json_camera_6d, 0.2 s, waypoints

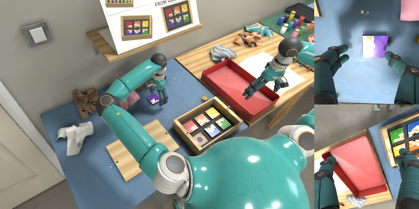R 456 -54 918, -4 62 78, -97 18 -19, 126, tips 0 -75 146, 12 74 147, -12 74 147. L 1 -39 1086, -3 63 78, -55 -66 51, 76, tips 0 47 146, 12 -46 147, -12 -46 147. Base. Camera 862, 3 -63 -78
{"right": {"position": [0.456, -0.054, 0.918], "rotation": [0.258, 0.760, -0.596, -0.966, 0.180, -0.188], "gripper": 0.126, "thumb": [0.000, -0.075, 0.146], "index": [0.012, 0.074, 0.147], "middle": [-0.012, 0.074, 0.147]}, "left": {"position": [0.001, -0.039, 1.086], "rotation": [-0.835, 0.414, -0.364, -0.550, -0.657, 0.515], "gripper": 0.076, "thumb": [0.000, 0.047, 0.146], "index": [0.012, -0.046, 0.147], "middle": [-0.012, -0.046, 0.147]}, "base": [0.000, 0.000, 0.000]}

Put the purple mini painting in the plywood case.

{"right": {"position": [0.456, -0.054, 0.918], "rotation": [0.258, 0.760, -0.596, -0.966, 0.180, -0.188], "gripper": 0.126, "thumb": [0.000, -0.075, 0.146], "index": [0.012, 0.074, 0.147], "middle": [-0.012, 0.074, 0.147]}, "left": {"position": [-0.013, -0.046, 1.094], "rotation": [-0.809, 0.437, -0.392, -0.586, -0.640, 0.497], "gripper": 0.076, "thumb": [0.000, 0.047, 0.146], "index": [0.012, -0.046, 0.147], "middle": [-0.012, -0.046, 0.147]}, "base": [0.000, 0.000, 0.000]}
